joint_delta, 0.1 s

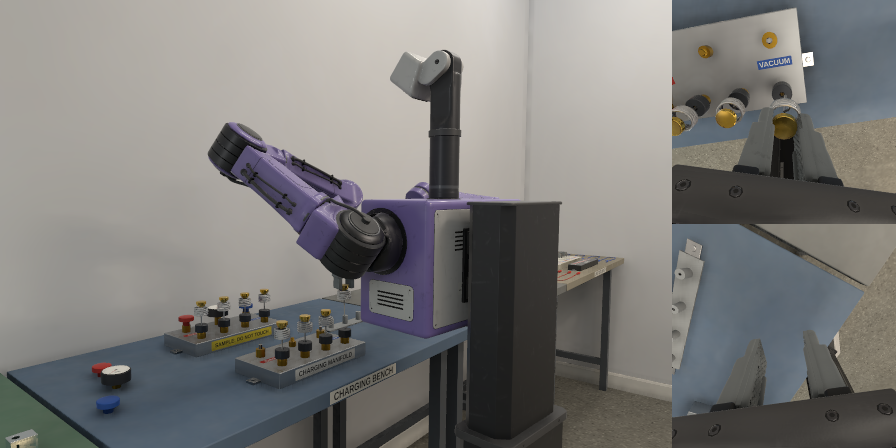R joints 135 87 58 127 57 124 44, 377 -344 182, 0 0 -100, -73 -68 0, 38. L joints 131 25 70 124 -35 -84 -81, 325 24 181, 1 -1 -100, -22 -97 1, 23. Torso joints 748. Base. Camera -563 855 405, 74 -67 -6, -67 -74 0

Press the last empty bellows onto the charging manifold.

R500500500500499500500500 L494503490520480517506478 B500500500
